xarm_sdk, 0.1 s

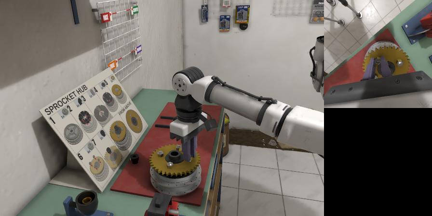R 527 360 111, 0 0 -100, 9 100 0, 16. Base. Camera 193 902 558, 56 -71 -42, -80 -60 -5
arm.set_servo_cartesian([526.6, 360.4, 110.8, -179.9, -0.2, 174.9])
arm.set_gripper_position(126)
base.move(0.0, 0.0, 0.0)

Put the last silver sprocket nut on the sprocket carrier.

arm.set_servo_cartesian([526.8, 361.1, 110.9, -179.9, -0.2, 144.4])
arm.set_gripper_position(55)
